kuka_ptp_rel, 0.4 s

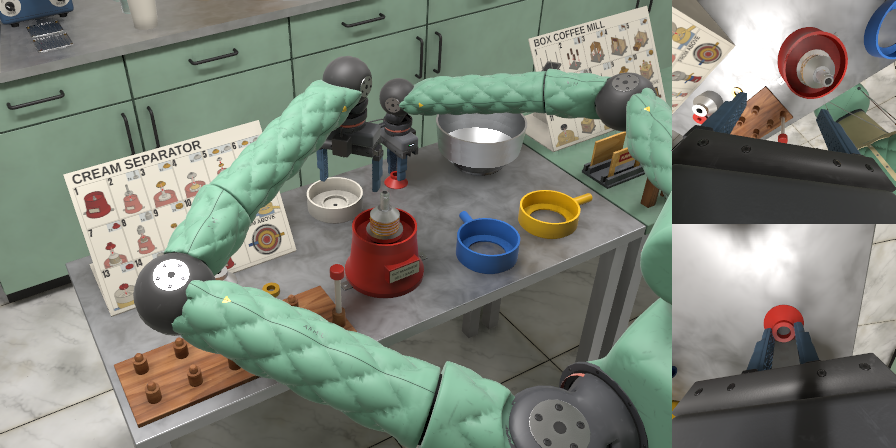R joints 103 21 -112 65 -72 79 -53, 991 -110 31, 0 0 -100, 100 5 0, 29. L joints 105 43 -84 105 -75 103 13, 732 165 252, 0 0 -100, -78 -63 0, 98. Torso joints 461. Base. Camera -319 736 1046, 71 -36 -60, -48 -88 -3

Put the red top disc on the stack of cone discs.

R: PTP_REL {A1 0.00, A2 0.21, A3 0.00, A4 0.31, A5 -0.26, A6 -0.50, A7 0.13}
R: GRIP(19.2)
L: PTP_REL {A1 -1.80, A2 6.25, A3 -1.34, A4 -1.65, A5 -3.12, A6 -0.56, A7 -8.54}
